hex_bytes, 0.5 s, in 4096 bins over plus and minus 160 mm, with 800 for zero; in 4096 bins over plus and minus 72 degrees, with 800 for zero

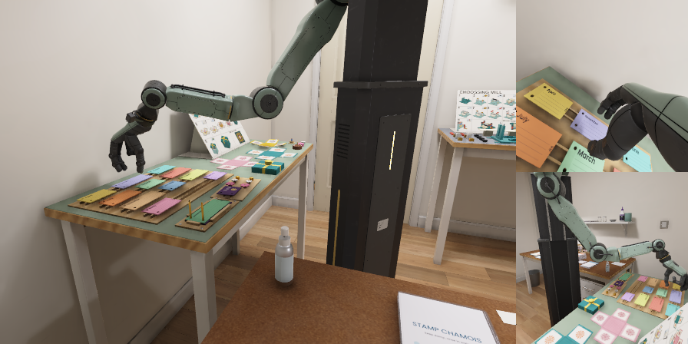R -426 270 938, 2 100 -1, -93 2 38, 58, tips 20 17 149, 31 95 150, 8 95 150, -13 48 80. Base. Camera 342, 0 30 95, 100 1 0

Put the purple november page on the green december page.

7D28AD91B8008008007D2800800800800800800800800800800800800800800800
